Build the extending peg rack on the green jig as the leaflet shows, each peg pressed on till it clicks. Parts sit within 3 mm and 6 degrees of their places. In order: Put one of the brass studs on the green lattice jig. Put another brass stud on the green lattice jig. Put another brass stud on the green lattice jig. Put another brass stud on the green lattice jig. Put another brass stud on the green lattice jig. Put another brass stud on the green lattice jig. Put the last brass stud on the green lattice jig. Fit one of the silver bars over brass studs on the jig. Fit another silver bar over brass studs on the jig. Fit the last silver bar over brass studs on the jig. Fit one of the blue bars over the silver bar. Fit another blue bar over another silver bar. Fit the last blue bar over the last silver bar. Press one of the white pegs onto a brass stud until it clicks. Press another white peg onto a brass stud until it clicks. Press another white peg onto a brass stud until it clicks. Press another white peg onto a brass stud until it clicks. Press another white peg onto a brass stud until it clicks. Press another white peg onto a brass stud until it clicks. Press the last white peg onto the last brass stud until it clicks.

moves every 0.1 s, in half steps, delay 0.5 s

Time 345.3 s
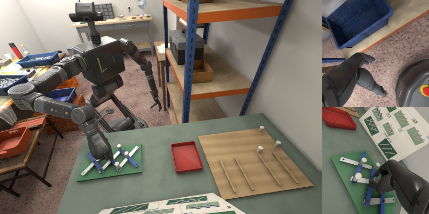C540 R436647341502600497559497420004t519533624i516560625m507545562r490543556l478542551e345589383 L467782575449584480416447488096t515512623i521394624m504394625r487393622l472396602e455654594

Rr500501504l500501503
Rm500500502r500500502l500500502
Rm500500502r500500502l500500502
Rm500500502
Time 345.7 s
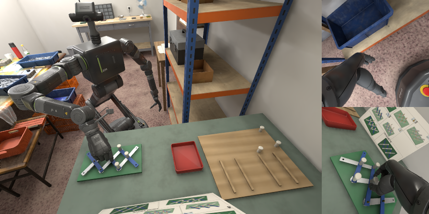C540 R436647340502600497559497420013t517527624i515566625m507544566r490542559l478540554e345589383 L467782575449584480416447488096t515512623i521394624m504394625r487393622l472396602e455654594

Rm500500502r500499501l501500501
R500492500m500500502r500499501
R500468500m500500502
R500444492500502500500m500500502r500500501l500499501e498476502
R496432464502510500500
